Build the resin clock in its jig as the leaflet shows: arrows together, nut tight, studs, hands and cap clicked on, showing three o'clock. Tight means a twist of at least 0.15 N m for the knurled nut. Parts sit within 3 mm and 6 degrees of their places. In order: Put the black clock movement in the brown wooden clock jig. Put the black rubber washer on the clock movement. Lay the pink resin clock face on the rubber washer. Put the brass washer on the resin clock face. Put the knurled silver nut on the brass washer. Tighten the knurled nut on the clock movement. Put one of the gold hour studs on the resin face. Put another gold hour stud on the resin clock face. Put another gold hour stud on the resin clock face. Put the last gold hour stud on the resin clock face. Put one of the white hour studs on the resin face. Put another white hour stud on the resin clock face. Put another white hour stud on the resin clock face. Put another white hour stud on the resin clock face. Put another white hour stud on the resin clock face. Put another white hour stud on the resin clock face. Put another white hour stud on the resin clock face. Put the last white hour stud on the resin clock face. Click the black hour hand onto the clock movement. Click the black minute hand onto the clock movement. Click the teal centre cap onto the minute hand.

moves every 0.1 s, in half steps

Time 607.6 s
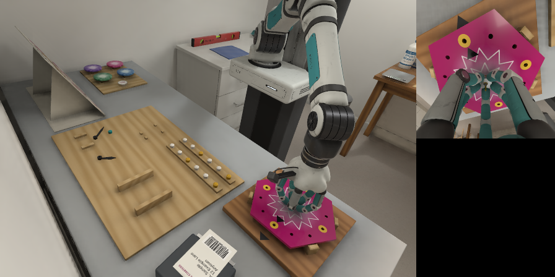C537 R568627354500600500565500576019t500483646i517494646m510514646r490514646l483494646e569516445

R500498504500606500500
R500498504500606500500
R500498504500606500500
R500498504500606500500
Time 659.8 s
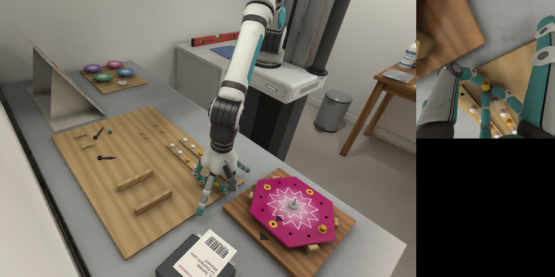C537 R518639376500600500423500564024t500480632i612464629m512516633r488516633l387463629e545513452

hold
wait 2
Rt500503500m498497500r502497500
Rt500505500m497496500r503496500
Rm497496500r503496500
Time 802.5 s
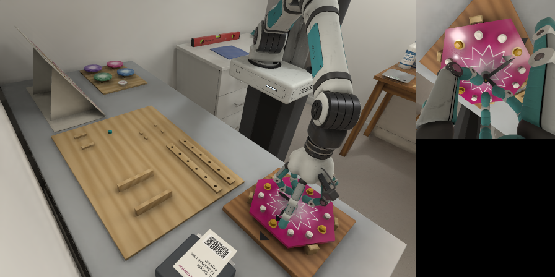C537 R568620355500600500438500578024t500479632i611464630m512516632r488516632l388464630e569513447

hold
hold
hold
R488498509
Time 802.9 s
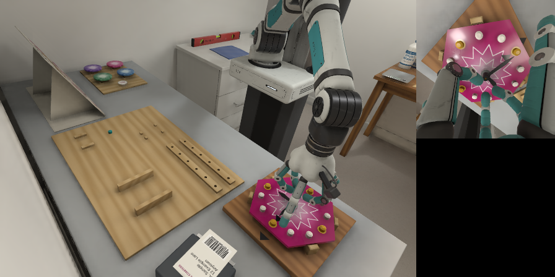C537 R568619355500600500438500578024t500479632i613463629m512516632r488516632l388464630e569513448

R475498515500498500500
R452502529500496500500
R430504540498494500500
R413506549498494500500
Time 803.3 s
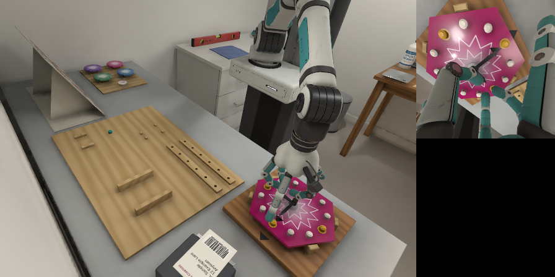C537 R558620360500600500436500576024t500479632i613463629m512516632r488516632l388464630e565509451

R407506553500494500500
R405508556500494500500
R405506556500494500500
R403506556500492500500
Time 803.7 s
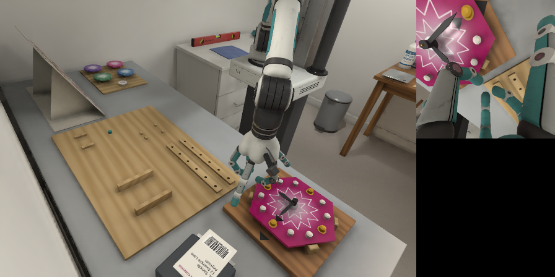C537 R538622371501600499432501573024t500479632i613463629m512516632r488516632l388464630e556504456

R403506554500492502500
R403508554500494502500
R405508556502494502500
R405506556502494500500
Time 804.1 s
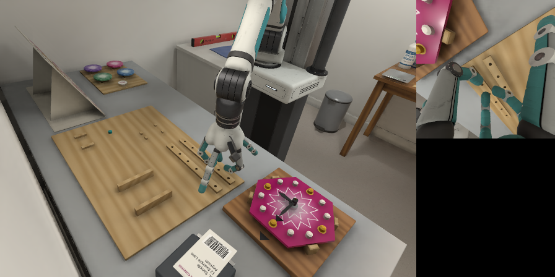C537 R517624382500600500428501570024t500479632i613463629m512516632r488516632l388464630e547503461

R405506554500494500500
R405506554500494502500
R405508556500492502500
R405508556500492500500
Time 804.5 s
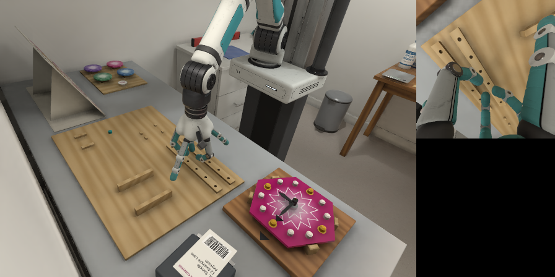C537 R497626394500600500425500566024t500479632i613463629m512516632r488516632l388464630e538503465

R403508556500494500500
R403506556500494502500
R405506556500494502500
R405508554500494502500
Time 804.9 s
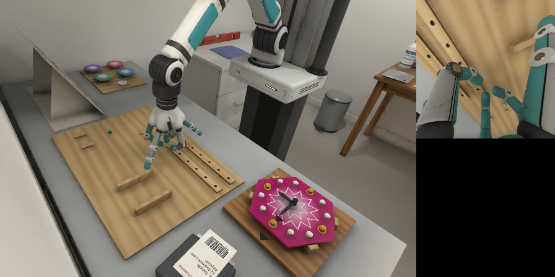C537 R476627405500600500422501562024t500479632i613463629m512516632r488516632l388464630e529505469

R405508554500494500500
R405508554500492500500
R403506556500492502500
R405508556500494502500
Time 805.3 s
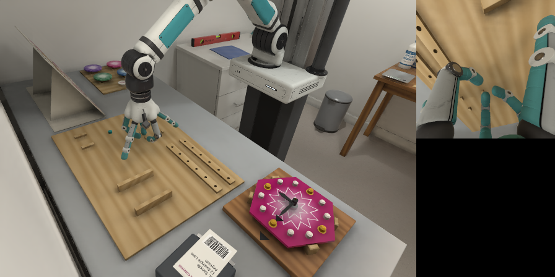C537 R456630416501600500418501558024t500479632i613463629m512516632r488516632l388464630e519510473

R405506554500494502500
R405508554500494502500
R405508554500494500500
R411508551500494500500
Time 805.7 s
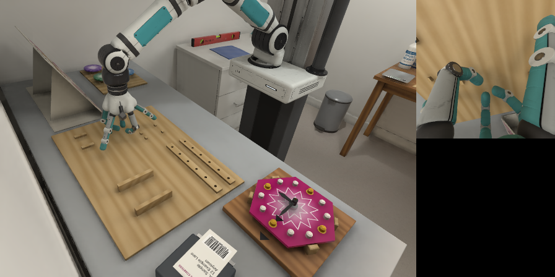C537 R435632428501600500416501554024t500479632i613463629m512516632r488516632l388464630e508517477

R422506545500494502500
R446502533500496502500
R467500520
R485500511
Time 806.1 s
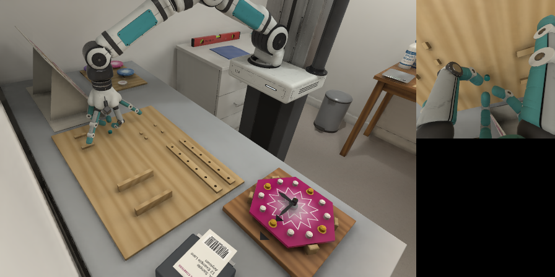C537 R423633435501600500414501552024t500479632i613463629m512516632r488516632l388464630e502524480

hold
hold
hold
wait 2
R502498500
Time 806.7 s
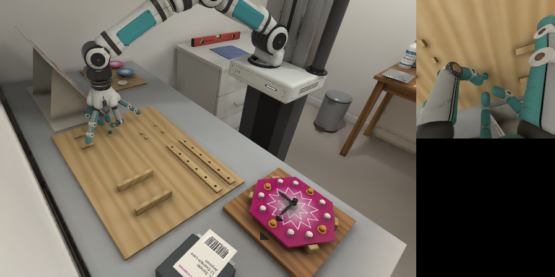C537 R422633435500600500414500552024t500479632i613463629m512516632r488516632l388464630e501524480

hold
R502498500
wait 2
R502508502
R502520502
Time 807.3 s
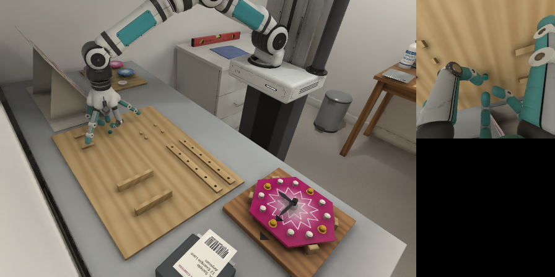C537 R422634435500600500414500552024t500479632i613463629m512516632r488516632l388464630e501525480

R502530502
R500530502
R500524502
R500516502
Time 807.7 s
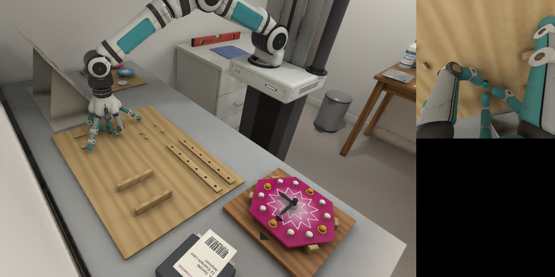C537 R422640435500600500414500552024t500479632i613463629m512516632r488516632l388464630e500528479

R502508502
R502502502
hold
hold
Rt500503500m498497500r502498500
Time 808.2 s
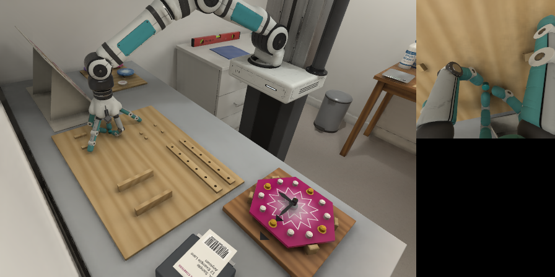C537 R422641435500600500414500552024t500479632i613463629m512516632r488516632l388464630e500528479

Rt500504500m497496500r503496500
Rt500504500m497496500
Rt500504500m497496500r503496500
Rt500504500m497496500r503496500
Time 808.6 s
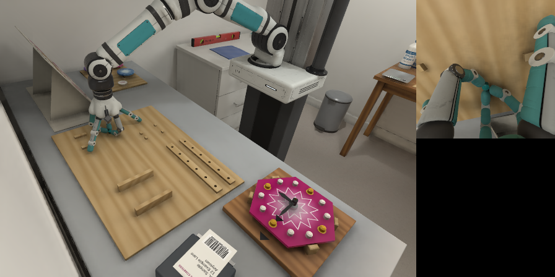C537 R422641435500600500414500552015t500484632i613463629m509512633r491513632l388464630e500528479

Rt500504500m497496500r503496500
Rm498498500r503496500
Rt500502498m498498497r501498498
Rt500507494i495502504m496494494r504495494l504501504
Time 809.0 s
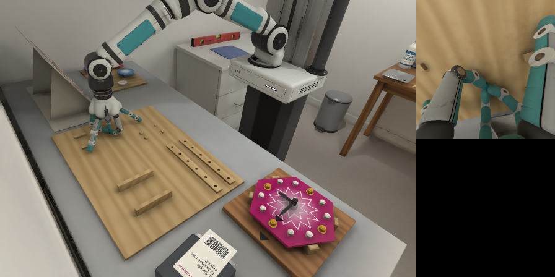C537 R422641435500600500414500552009t500486632i613463629m507510633r493510633l388464630e500528479

Rt500511490i494502505m493491490r506491490l506502505
Rt500512491i494502505m493490491r507491491l506502505
Rt500510493i494502505m494491493r506492493l506502505
Rt500510492i494502505m493491492r506491492l506502505
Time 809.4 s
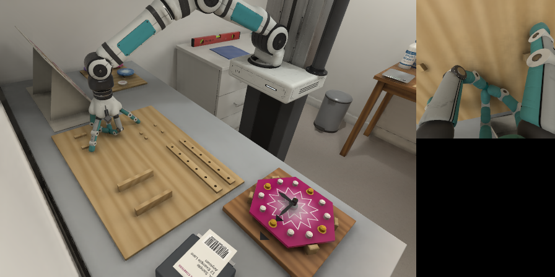C537 R422641435500600500414500552008t500488631i605466636m507509632r493510632l394466635e500528479

Rt500511492i494502504r507491492l506502505
Ri494502504l506502504
R502494500i494502504r507491491l504501503
R504482500i494502504
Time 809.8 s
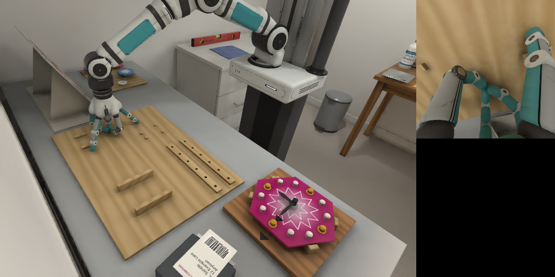C537 R422640435500600500414500552008t500488632i600467639m507509632r493510632l398467638e500528479

R516476493i493502504l503501502
R535476482t500511491i494502504m493490491l501500500
R560482468
R582484457500498500500t500512490i497501502m492489490r508490490l502501501
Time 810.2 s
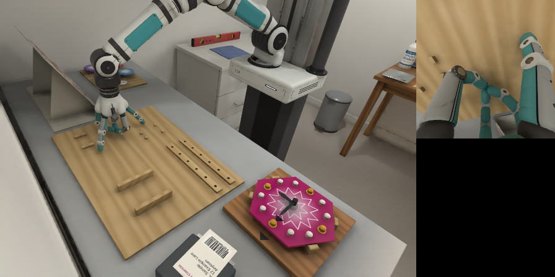C537 R431636430500600500414500552008t500488632i594469643m507509632r493510632l400467639e504522478

R593484453l505502503
R597484450t500513489m492489489r508489489l506502504
R597486448
R595486448i498501501r509489489l504501502
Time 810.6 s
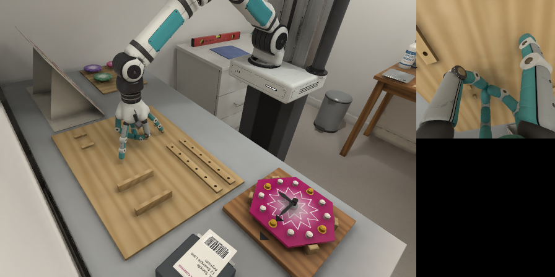C537 R452634418500600500414500551008t500488632i592470644m507509632r493510632l406469643e515513473

R595486450
R597484450
R597484450i498500500l502501501
R595484450
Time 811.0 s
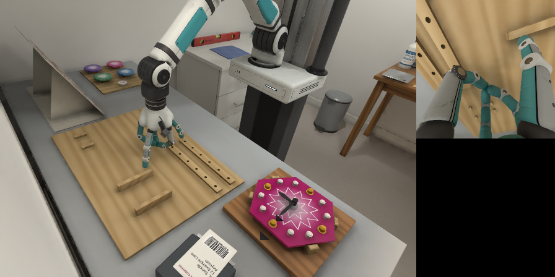C537 R472631407500600500414500551008t500488632i590471645m507509632r493510632l409470644e525507469

R595486450
R595484448
R597486450
R595484450
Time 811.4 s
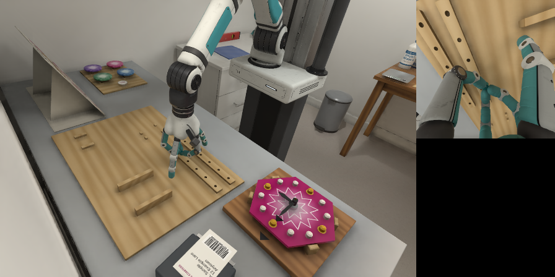C537 R493628396500600500414500551008t500488632i589471644m507509632r493510632l409471645e535504466

R595486450
R595486450
R595484450
R595484450
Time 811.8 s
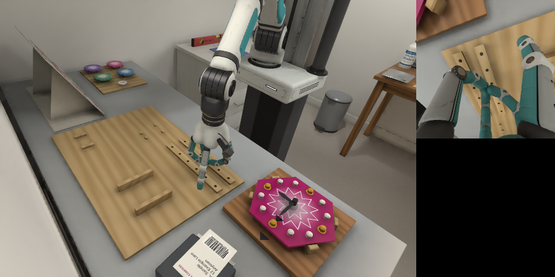C537 R513625384500600500414500551008t500488632i589471644m507509632r493510632l409471645e544503462

R595484450
R595484448
R595484450
R595486450
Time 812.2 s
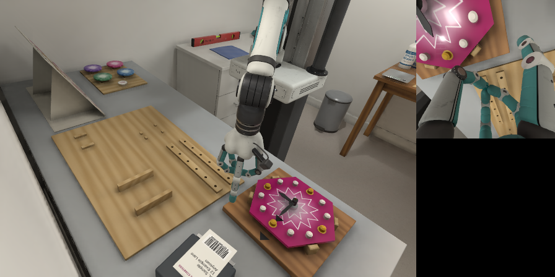C537 R534622373500600500414500551008t500488632i589471644m507509632r493510632l409471645e553504457

R597486450
R597484450
R595484450
R593486451
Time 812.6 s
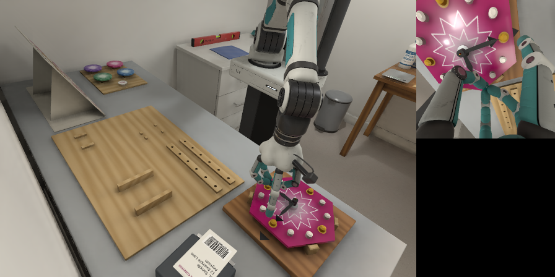C537 R554619361500600500414500551008t500488632i589471644m507509632r493510632l409471645e562508452

R584488457
R568492466
R547502477
R523512491
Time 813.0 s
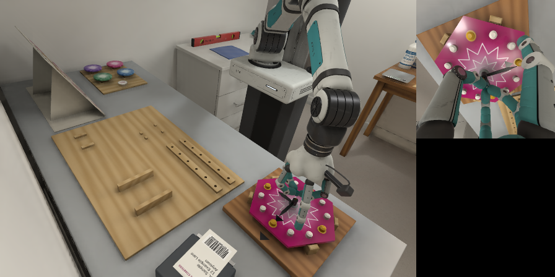C537 R567619354500600500414500551008t500488632i589471644m507509632r493510632l409471645e568513448

R508516500
hold
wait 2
R500498502i500501501r509489488l501500500
hold
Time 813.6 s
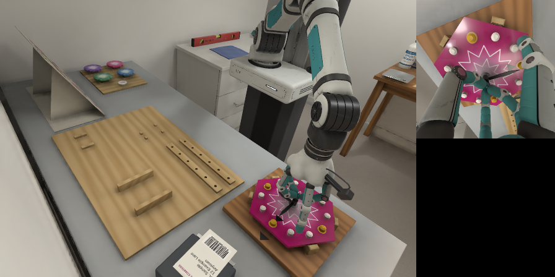C537 R568621354500600500414500551008t500488632i590471645m507509632r493510632l410471645e569514447

R500502502
R498504504
R498506504
R500504504
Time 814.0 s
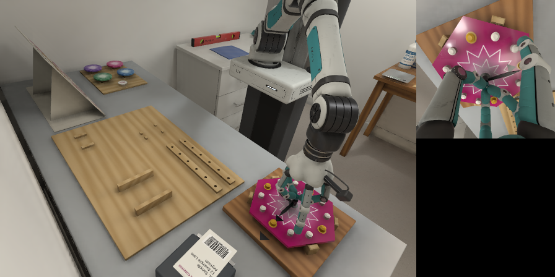C537 R568622354500600500414500551008t500488632i589471645m507509632r493510632l411471645e569514446

R500502504
R500500504
R498500502
R500500500
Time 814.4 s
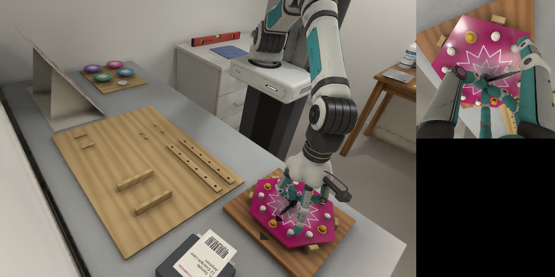C537 R568623354500600500414500551008t500488632i589471645m507509632r493510632l411471645e568515446

hold
R502498502
R502500502
R500504504
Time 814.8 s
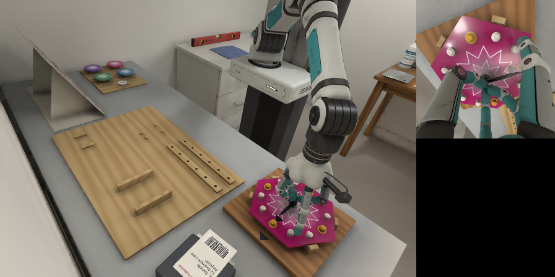C537 R568624354500600500414500551008t500488631i589471645m507509632r493510632l411471645e569515446

R500510504
R500514502
R500514504
hold
R500506502
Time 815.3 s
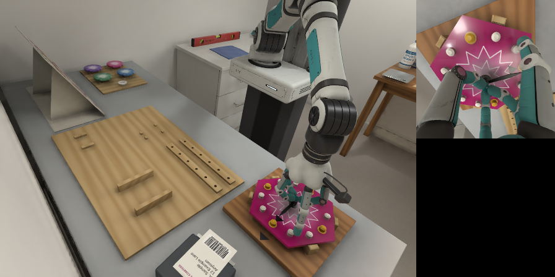C537 R568624354500600499414500551008t500488631i589471645m507510632r493510632l411471645e569515446

R498500502
R500494504
R500490504
R500488504
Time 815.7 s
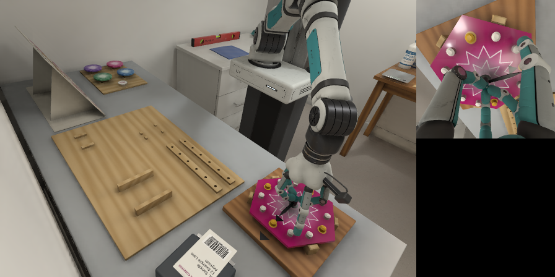C537 R568624354500600500414500551008t500488631i589471645m507509632r493510632l411471645e569515446

hold
hold
hold
R500500502t500510492m493491492r508491491
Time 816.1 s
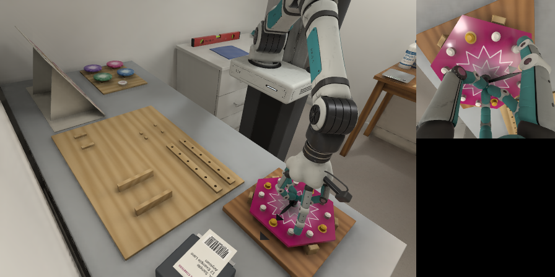C537 R568623354500600500414500551008t500488631i589471645m507509632r493510632l411471645e569515446

R500504502t500503498m498497498r503497498
Rt500499500m500501500r499500500
R500500502r499501500
Rt500499500m501501500
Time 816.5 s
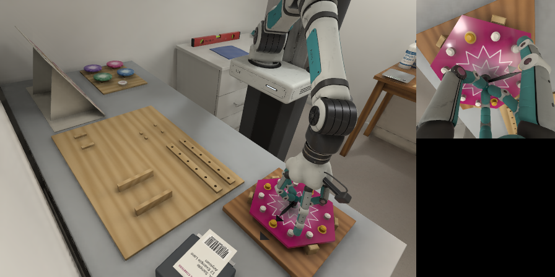C537 R568624354500600500414500551010t500487631i589471645m507510632r492511632l411471645e569515446

Rt500498500m501501500r499502500
Rt500496500m502503500r498503500
Rt500492500i508497496m505508499r495507500l492498496
R500496504t500490501i513495492m507509500r494508501l487496492
